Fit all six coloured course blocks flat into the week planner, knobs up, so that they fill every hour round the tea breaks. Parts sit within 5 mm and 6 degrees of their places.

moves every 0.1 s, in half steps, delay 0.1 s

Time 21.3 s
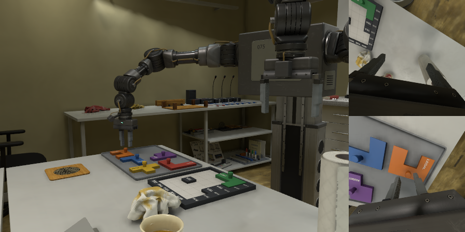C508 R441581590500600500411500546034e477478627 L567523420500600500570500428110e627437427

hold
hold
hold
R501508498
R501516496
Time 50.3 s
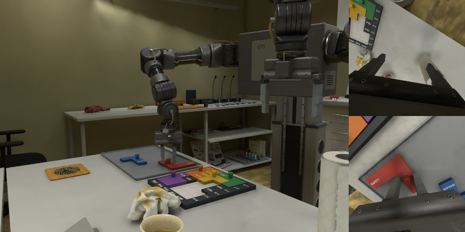C508 R493588540500600500401500486034e475481585 L568523420500600500570500428110e627438427

hold
hold
hold
hold
R500494500
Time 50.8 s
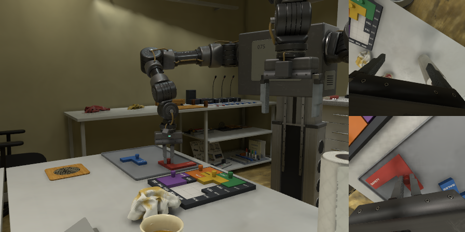C508 R493588540500600500401500486016e475481585 L568523420500600500570500428110e627438427

R500486500
R500466500
R501448496500502500500
R506440485500512500500
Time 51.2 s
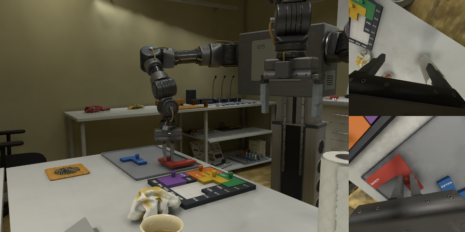C508 R493582540500600500401500486016e474477586 L567523420500600500570500428110e627438427

R509444471500524500500
R514460448500540500500
R519478426500556500500
R524492411500568500500
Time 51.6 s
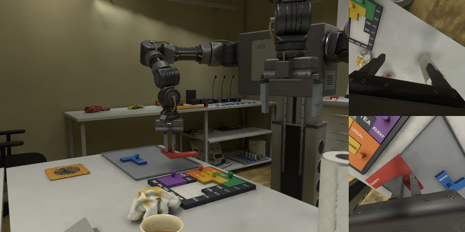C508 R496573530500600500401500513016e476473579 L568523420500600500570500428110e627438427

R526498407500572500500
R527500403500574500500e531512411
R526500403500574500500e537512411
R525500404500574500500e540516419
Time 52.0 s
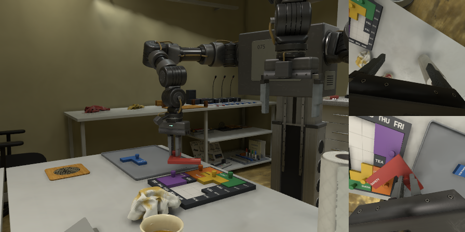C508 R500573514500600501416500554016e480475565 L568523420500600500570500428110e627438427

R526502403497574501500e543520418
R526506407497574501500
R526512407499572502500
R522512418500562500500
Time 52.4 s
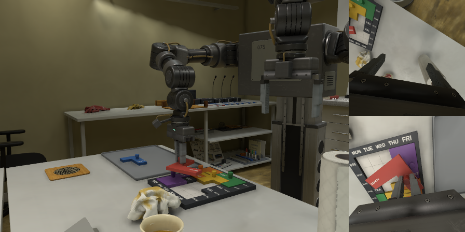C508 R505574494500600500454500589016e489479549 L568523420500600500570500428110e627438427

R519512435500550500500
R510508459497534501500
R504506478497518501500
R500502494
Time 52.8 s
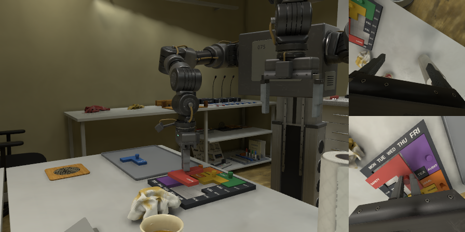C508 R509577482500600500485500599016e499484537 L568523420500600500570500428110e627438427

R501500498500502500500
R500498500
hold
hold
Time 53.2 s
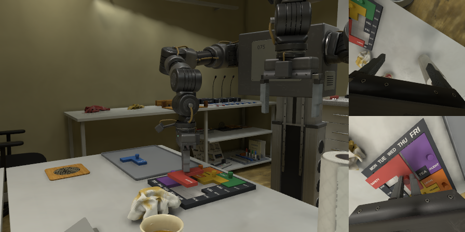C508 R509577482500600500486500599016e499484537 L568523420500600500570500428110e627438427

R500506500
R500514500
R502524501
R500530500
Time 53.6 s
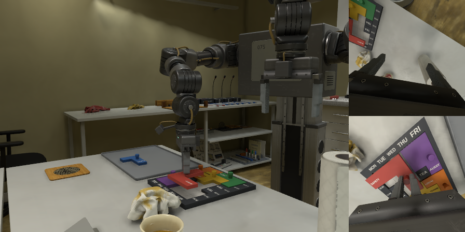C508 R509579482500600500486500599016e500486536 L568523420500600500570500428110e627438427

R502530501
R500526500
R499520502
R499518502
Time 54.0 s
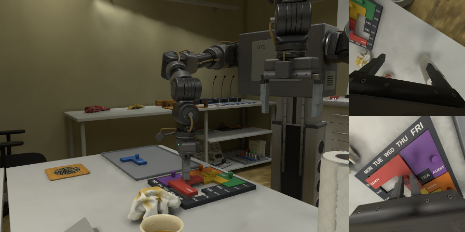C508 R509585482500600500486500599016e501490536 L568523420500600500570500428110e627438427

R497514501
R496510499
R496506499
hold
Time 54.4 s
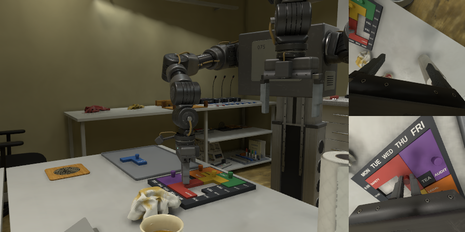C508 R508587482500600500486500599016e501491536 L568523420500600500570500428110e627438427

hold
R500500500500500500518
hold
hold
hold
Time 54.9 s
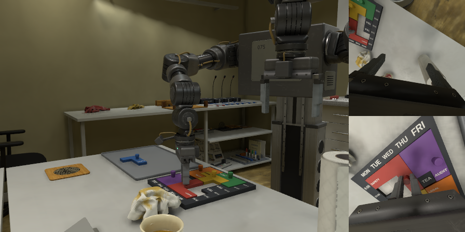C508 R508587482500600500486500599025e502491536 L568523420500600500570500428110e627438427

hold
hold
R499494502
R499486502
R499468502
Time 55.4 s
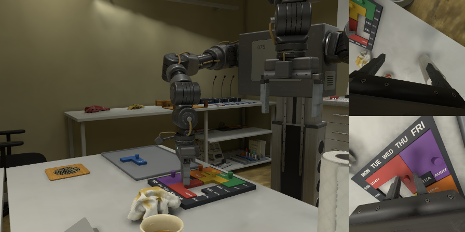C508 R508586482500600500486500599034e501491536 L568523420500600500570500428110e627438427

R498456506
R487454521500498500500
R474462539
R458478563
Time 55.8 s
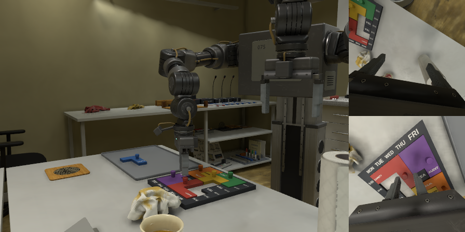C508 R506578485500600500485500599034e496485540 L568523420500600500570500428110e627438427

R449492581500498500500
R443498591e442486582
R442500593501496498500
R442500593
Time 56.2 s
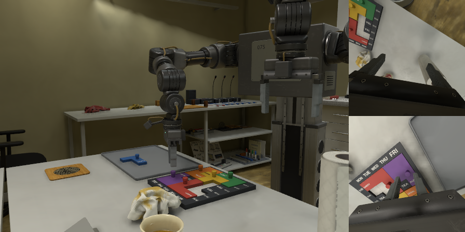C508 R496577500499600500484500599034e487483552 L567523420500600500570500428110e627438427

R442500593
R439498594500498500500
R439500594500496500500
R439500594
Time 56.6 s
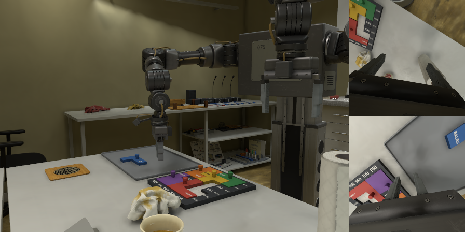C508 R483577522500600500482500598034e477481576 L568523420500600500570500428110e627438427

R440502592502498501500
R442504593502498501500e486488585
R443508591500496500500
R442512593
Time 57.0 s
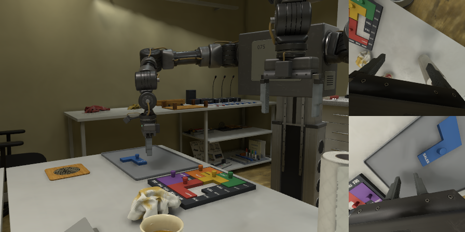C508 R471577541500600500480500598034e473480594 L568523420500600500570500428110e627437427

R443518591500498500500
R449516581
R460512564500498500500
R474508539
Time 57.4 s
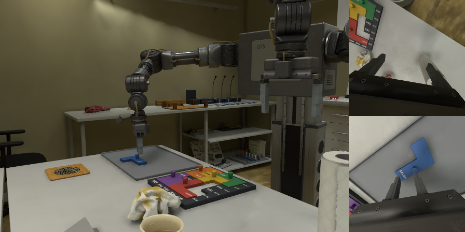C508 R461580556500600500479500598034e473480606 L567523420500600500570500428110e627437427

R486504520
R494500509
hold
hold
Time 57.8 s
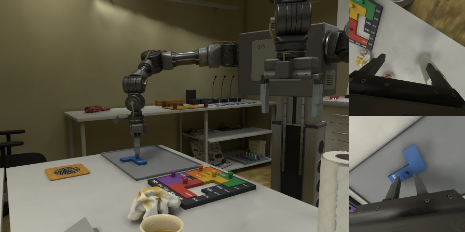C508 R458581560500600500478500598034e474481610 L568523420500600500570500428110e627437427

R501500498
hold
hold
R500508500
R500516500
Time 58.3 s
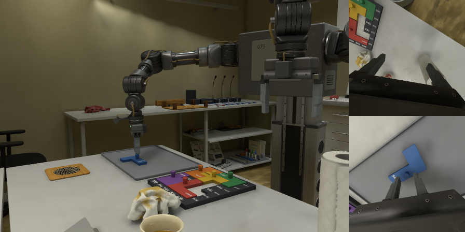C508 R459581560500600500478500598034e474481610 L568523420500600500570500428110e627437427

R500524500
R500526500
R502524501
R502516501
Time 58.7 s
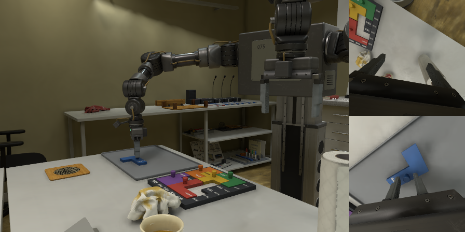C508 R458586560500600500478500598034e474483609 L567523420500600500570500428110e627437427

R500508500
R500502500
hold
R503500499500500500466
R500500500
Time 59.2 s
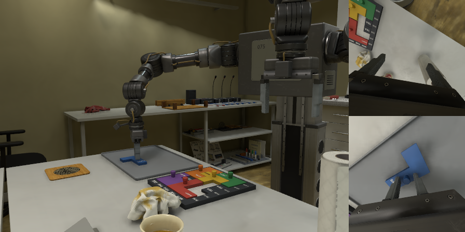C508 R459588560500600500478500598034e474485608 L568523420500600500570500428110e627437427

hold
hold
hold
hold
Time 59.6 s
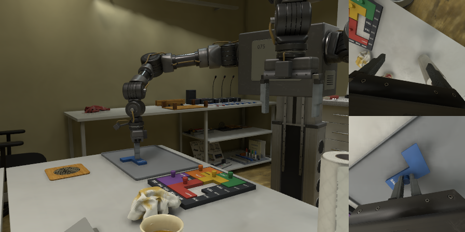C508 R459588560500600500478500598016e474485608 L568523420500600500570500428110e627437427

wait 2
R500494500
R500486500
R501466498
R503450497500498500500e498464506
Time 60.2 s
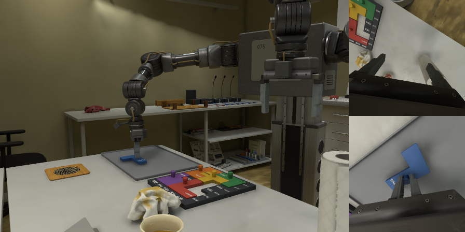C508 R458585560500600500478500598016e474483609 L567523420500600500570500428110e627437427

R511440487500492500500e496458499
R522442472500484500500e496464488
R539460451502472501500
R553476431502462501500
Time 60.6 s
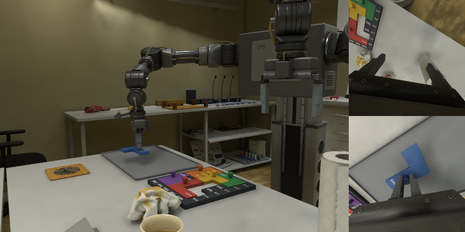C508 R461575556500600500471500596016e473477609 L568523420500600500570500428110e627438427

R566492419500456500500
R569498413501452498500
R571500412501452498500
R572500410500450500500
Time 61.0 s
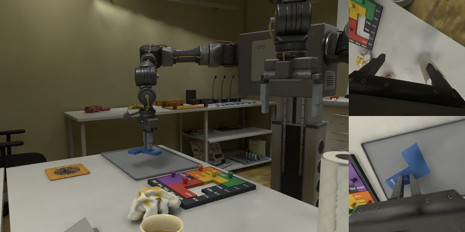C508 R476573537500600501439500579016e474476590 L568523420500600500570500428110e627438427

R569500411498452499500
R569500411498452499500e520496405
R572500410500450500500e528494397
R571498412500450500500e534496402
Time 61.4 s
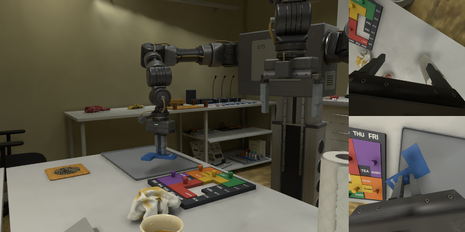C508 R488573521500600500418500558016e476476576 L567523420500600500570500428110e627438427

R572500410500450500500e539502401
R570500409498452499500e544498405
R570506409498452499500
R569506411498452499500
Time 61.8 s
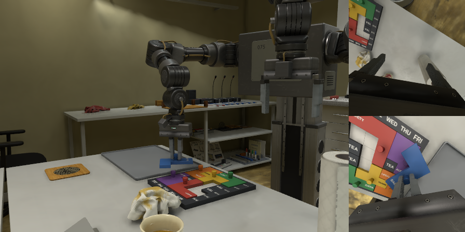C508 R503574503500600500403500526016e484476556 L568523420500600500570500428110e627438427

R571510414500450500500
R568510415499452502500
R560510425499458502500
R548508437497466501500
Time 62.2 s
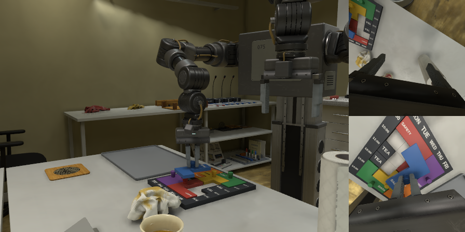C508 R518576484500600500401500489016e501477534 L568523420500600500570500428110e627438427

R530504462498478499500
R514502480500490500500
R505500493500496500500
hold
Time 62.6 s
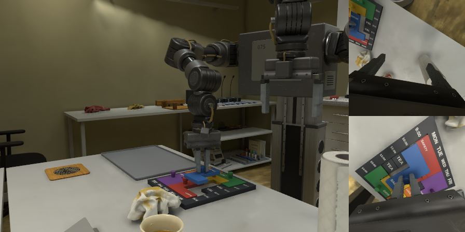C508 R522577478500600500402500478016e506478529 L568523420500600500570500428110e627438427

R499500502
hold
hold
R497506501
R497514501
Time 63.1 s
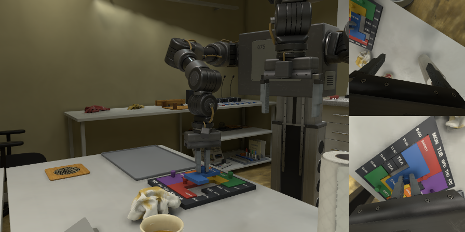C508 R522577478500600500402500478016e506478529 L568523420500600500570500428110e627438427

R498524499
R500530500
R500530500
R500526500
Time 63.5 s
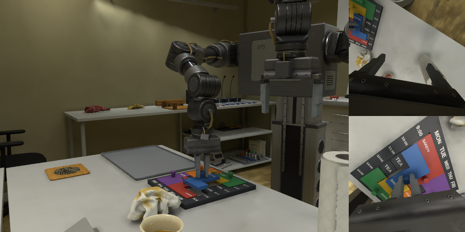C508 R522583478500600500402500478016e507482529 L568523420500600500570500428110e627438427

R502522501
R502518501
R500514500
R500510500
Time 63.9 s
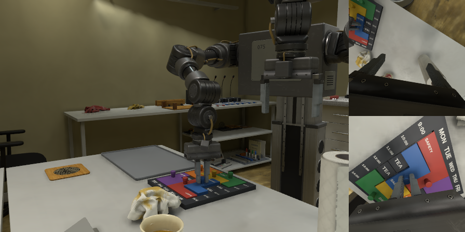C508 R522586478500600500402500478016e508485529 L568523420500600500570500428110e627438427

R500506500
hold
hold
R500500500500500500518
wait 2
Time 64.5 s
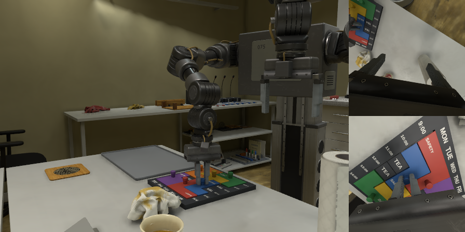C508 R522587478500600500402500478016e508486528 L568523420500600500570500428110e627438427

hold
hold
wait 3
R500496500
R500490500
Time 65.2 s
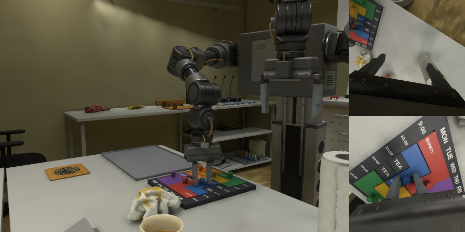C508 R522587478500600500402500478034e508485528 L568523420500600500570500428110e627438427

R499472502
R500452504500500500540
R506430513500500500540
R509416525500500500540
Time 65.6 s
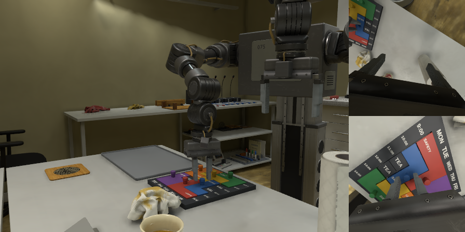C508 R522580479500600500402500478043e506479530 L568523420500600500570500428110e627438427

R515414543500500500540
R520420557500500500540e466436536
R523440563503500499531
R521458556
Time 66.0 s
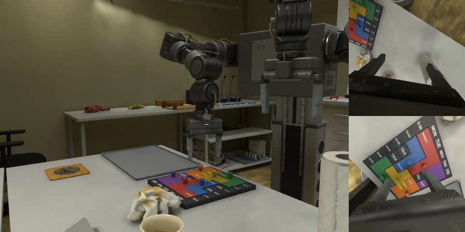C508 R525564488499600499402499478100e499467537 L568523420500600500570500428110e627438427

R515480538
R507492520
R503500508
hold
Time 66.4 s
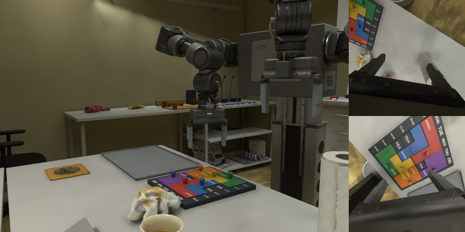C508 R528560494500600500402500478110e497465540 L568523420500600500570500428110e627438427

hold
hold
hold
hold
